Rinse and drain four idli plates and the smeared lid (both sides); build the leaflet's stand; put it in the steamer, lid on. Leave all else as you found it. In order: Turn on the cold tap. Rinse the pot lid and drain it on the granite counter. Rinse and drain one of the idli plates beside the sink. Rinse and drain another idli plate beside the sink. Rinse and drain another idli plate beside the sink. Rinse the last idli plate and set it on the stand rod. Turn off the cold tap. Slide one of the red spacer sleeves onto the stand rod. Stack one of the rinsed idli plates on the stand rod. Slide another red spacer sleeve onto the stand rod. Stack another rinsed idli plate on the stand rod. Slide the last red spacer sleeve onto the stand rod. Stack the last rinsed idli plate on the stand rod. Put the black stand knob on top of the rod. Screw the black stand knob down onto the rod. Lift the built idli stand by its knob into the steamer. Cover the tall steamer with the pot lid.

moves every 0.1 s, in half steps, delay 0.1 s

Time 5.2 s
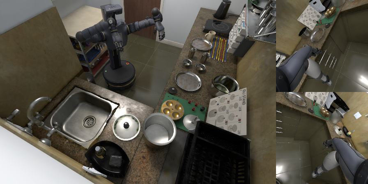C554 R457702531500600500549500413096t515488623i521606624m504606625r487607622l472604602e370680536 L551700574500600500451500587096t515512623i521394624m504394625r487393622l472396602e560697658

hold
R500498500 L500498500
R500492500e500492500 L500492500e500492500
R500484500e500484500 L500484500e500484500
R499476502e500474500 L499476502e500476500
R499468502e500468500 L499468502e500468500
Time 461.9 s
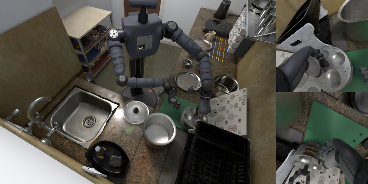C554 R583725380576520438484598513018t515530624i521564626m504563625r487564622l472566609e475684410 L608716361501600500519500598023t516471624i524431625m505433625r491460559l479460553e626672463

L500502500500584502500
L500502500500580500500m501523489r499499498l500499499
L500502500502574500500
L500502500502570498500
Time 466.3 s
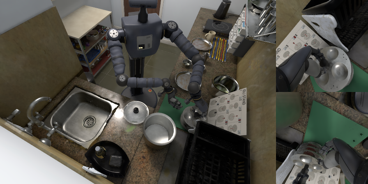C554 R583725381576520438484598513018t515530624i521564626m504563625r487564622l472566609e475683410 L607716362500600500440500580024t516471624i525431625m506433624r490460563l479460557e620674458

L498502502500606500500t504460480i496525491m499520491l501499498
L498502502500598502500r500500497l501499498e534478528
L500500502500588502500r500500497l500500498
L502500502500584502500t505461480i495525491l500500498
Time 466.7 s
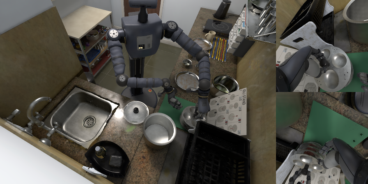C554 R583725381576520438484598513018t515530624i521564626m504563625r487564622l472566609e475684410 L607716362500600500507500600023t515471624i526431625m506433625r491460560l479460555e627671464

L502502500500586500500r500499497l500500498
L500500500500586500500
L502500500502582500500l500499498
L502502500502578500500
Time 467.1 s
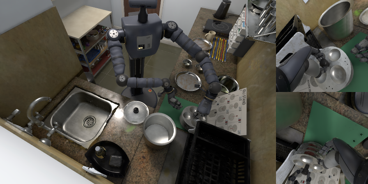C554 R583725380576520438484598513018t515530624i521564626m504563625r487564622l472566609e475684410 L607716362500600500563500577023t515471624i525431625m506433625r491459557l479459552e622670457

L502500500500568500500i496526491r499499499
L500500502500540500500
hold
Lr500498499
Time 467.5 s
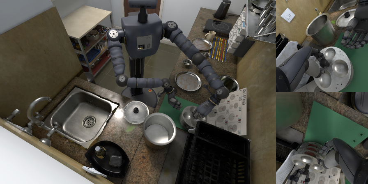C554 R582725380576520438484598513018t515530624i521564626m504563625r487564622l472566609e475684410 L607716362500600500584500554023t515471624i524431625m506433625r490458556l479459551e614666448

hold
hold
L498500502t502479493i498513497m500511496r499500500
L496498500500494498500t500499500i500500501m500501500r500501500
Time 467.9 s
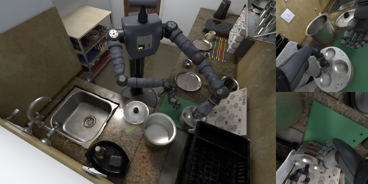C554 R583725380576520438484598513018t515530624i521564626m504563625r487564622l472566609e475684410 L607716362500600500584500554024t515471624i524431625m506433625r490457556l478459551e614666448

L496498500500468498500t500501500i500498500m500499500
L496498502500438500500t500502500i500497500m500497500
L498498502500422500500t501502499i500496499m500496499e557518562
L498500502498418500500t501508500i500493500m500492500r500501502l500501501
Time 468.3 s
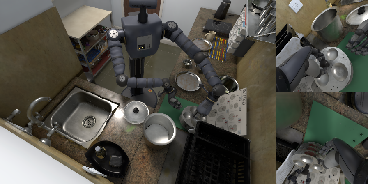C554 R583725381576520438484598513018t515530624i521564626m504563625r487564622l472566609e475684410 L607716362501600501558499581030t514475624i525428626m506430625r490458556l478459551e623670458

L498500500498416500500t501508500i499495500m500492500r500502506l501503503
L496500500500414502500i499498500m500496501r500500505l500502505
L498498498500414502500r500501503
L500500498500412500500r500500502l500500503
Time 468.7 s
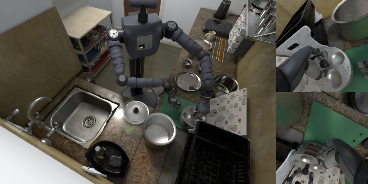C554 R583725380576520438484598513018t515530624i521564626m504563625r487564622l472566609e475684410 L607716362500600501501499600043t515482624i524424625m506424625r490459561l478461556e627670464

L500500498500404500500r500500502
L498500500500396500500r500500502l501500502
L498498500500392500500r500500502
L500498498500390498500r500500502l500500502
